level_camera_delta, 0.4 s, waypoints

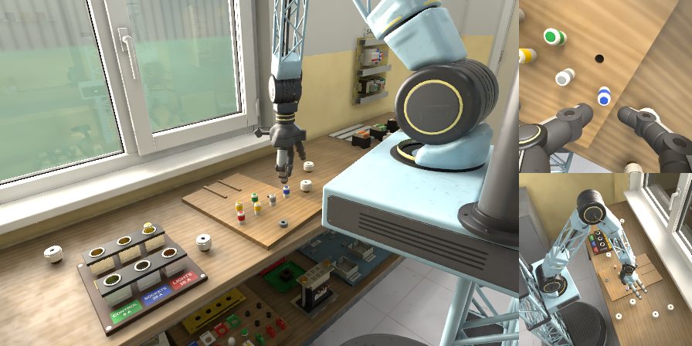R 67 439 950, 0 100 0, 33 0 94, 29, tips 0 -27 176, 30 125 157, 0 25 178, -30 125 157. Camera 544, -2 41 91, 100 5 0

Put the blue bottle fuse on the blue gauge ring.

R499545496500500500501t500500500i500499501m500500500r500501500
